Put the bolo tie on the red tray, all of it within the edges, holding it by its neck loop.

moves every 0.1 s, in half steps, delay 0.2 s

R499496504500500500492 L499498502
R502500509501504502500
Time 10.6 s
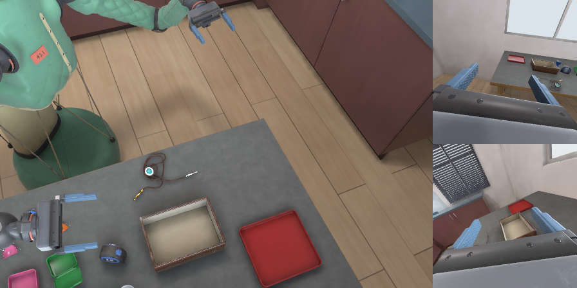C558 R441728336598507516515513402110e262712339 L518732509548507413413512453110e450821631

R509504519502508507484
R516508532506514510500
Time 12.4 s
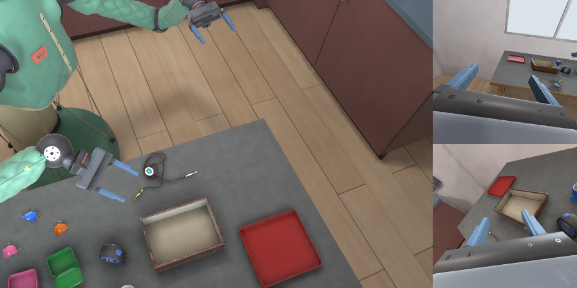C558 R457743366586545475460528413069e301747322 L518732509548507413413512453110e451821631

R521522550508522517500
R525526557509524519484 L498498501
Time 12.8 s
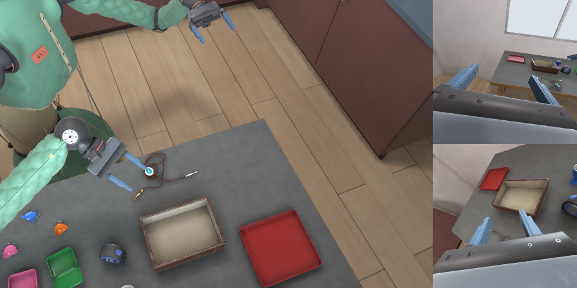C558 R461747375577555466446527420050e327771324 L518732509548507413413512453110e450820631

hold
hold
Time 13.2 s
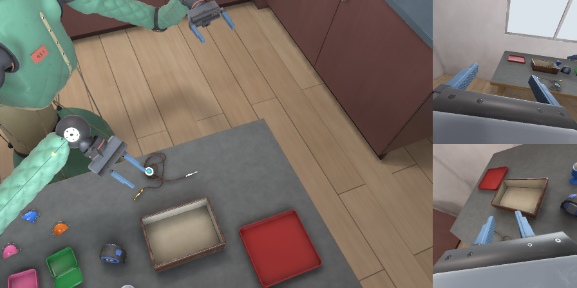C558 R461747374576555466446526420044e329771324 L518732510549507413413512452110e450820631

R499498502e504496499
Re501486496
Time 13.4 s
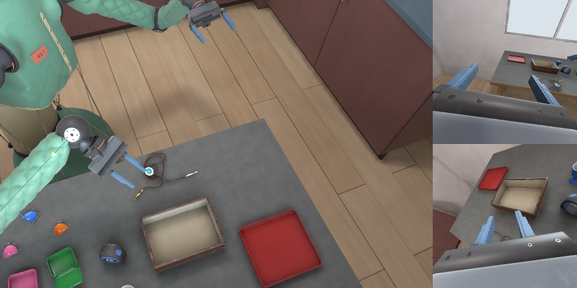C558 R461747374576555466446526420044e329771324 L518732509548507413413512453110e450820631

Re495478495
Re495482495
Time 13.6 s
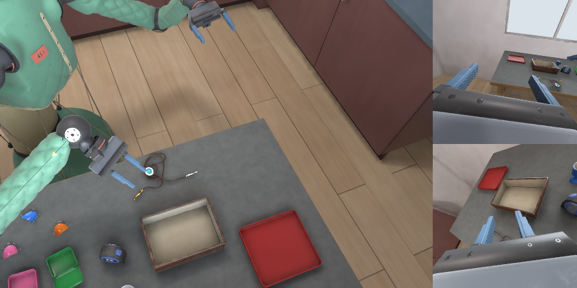C558 R461748375576555466446526420044e329771324 L518732509548507413413512453110e450820631

hold
hold
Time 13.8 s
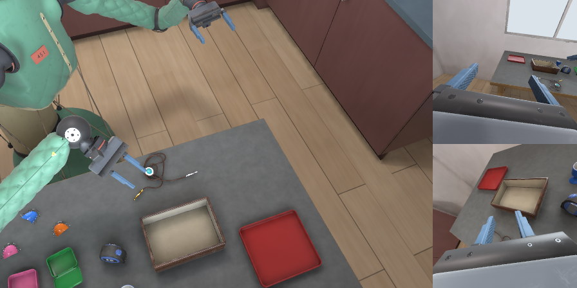C558 R461747374576555466446527420044e328768323 L518732509548507413413512453110e450820631

R499496502
hold
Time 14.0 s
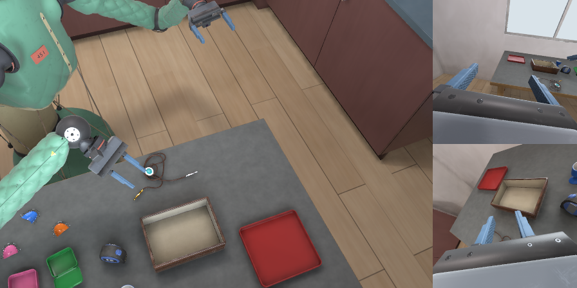C558 R461747374576555466446527420044e327766323 L518732509548507413413512453110e451820631

Re504500499
Re499482496
Re492468491
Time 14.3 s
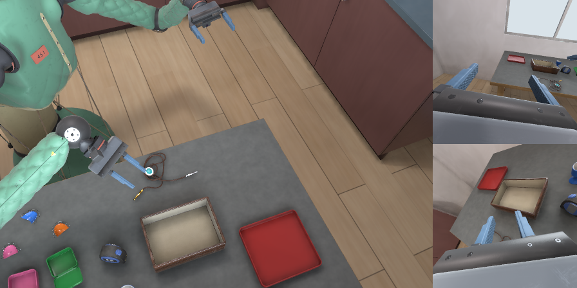C558 R461747374576555466446527420044e327766323 L518732509548507413413512453110e451820631

Re490464491
Re493466494 L498498501
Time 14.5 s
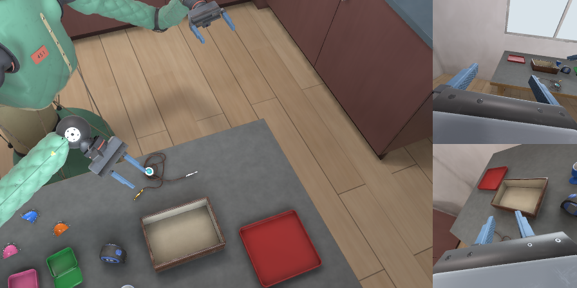C558 R461747374576555466446527420044e326764322 L518732509548507413413512453110e451820631

Re495468495
Re493470494
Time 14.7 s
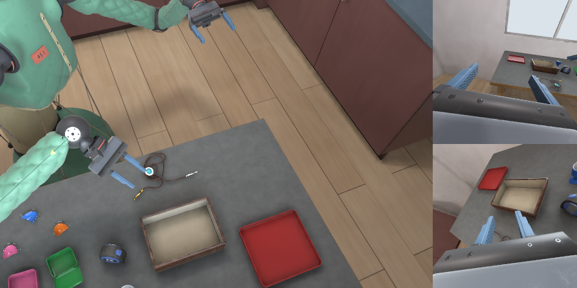C558 R461747374576555466446526420044e325759321 L518732509548507413413512453110e451820631

Re499474498
Re501474498
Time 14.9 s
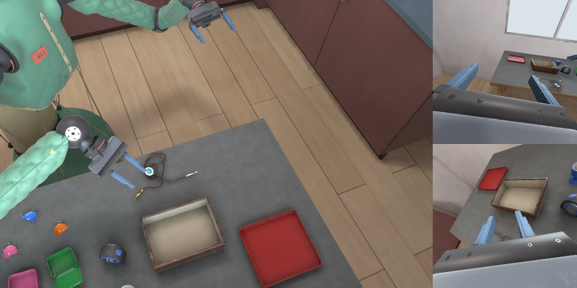C558 R461747374576555466446526420044e324755321 L518732509548507413413512453110e451820631

Re501474498
Re501476498
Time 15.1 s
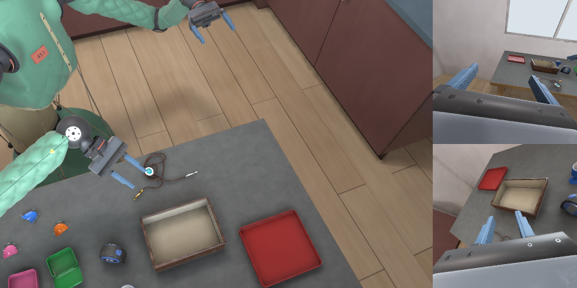C558 R461747374576555466446526420044e323752320 L518732509548507413413512453110e450820631

Re501480498
Re501482498
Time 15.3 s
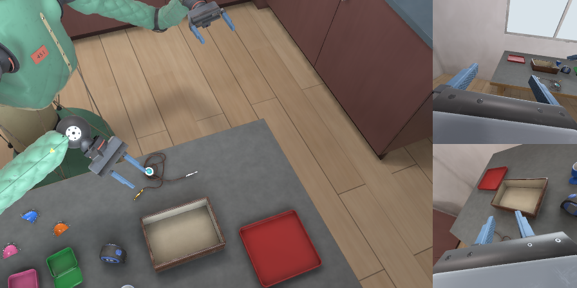C558 R461747374576555466446526420044e322749320 L518732509548507413413512453110e450821631

Re502482499
Re502482499
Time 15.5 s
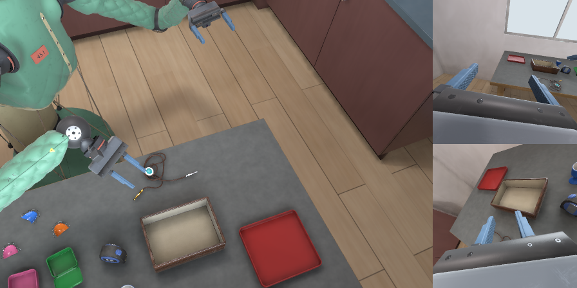C558 R461747374576555466446526420044e321746320 L518732509548507413413512453110e450820631

Re502484499
Re502484499
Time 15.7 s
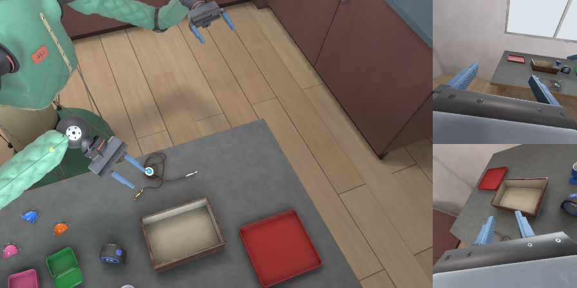C558 R461747374576555466446527420044e320743320 L518732509548507413413512453110e450821631

Re502484499
Re504482499
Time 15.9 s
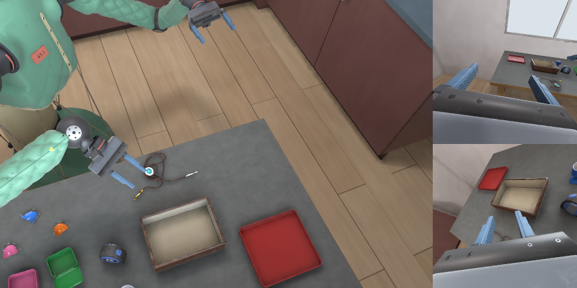C558 R461747374576555466446527420044e320741320 L518732509548507413413512453110e450820631

hold
Re504486499 Le501504496
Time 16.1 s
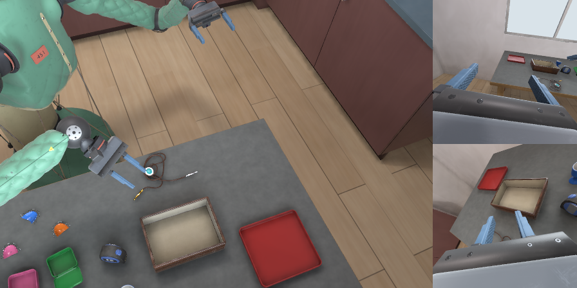C558 R461747374576555466446527420044e319739320 L518732509548507413413512453110e451820631

hold
Re504482499 Le502502494
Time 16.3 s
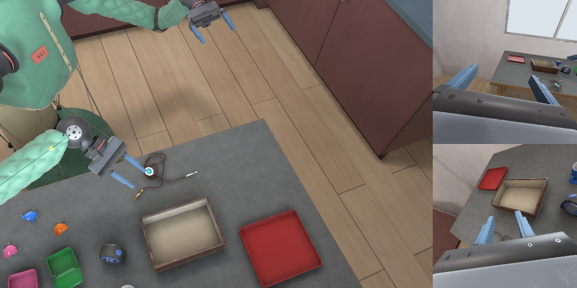C558 R461747374576555466446527420044e319738320 L518732509548507413413512453110e450820631

hold
Re504482501 Le501500496
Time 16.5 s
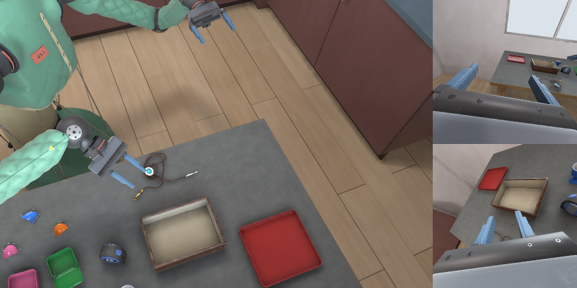C558 R461747374576555466446527420044e319736320 L518732509548507413413512453110e450821631

hold
Re502482501
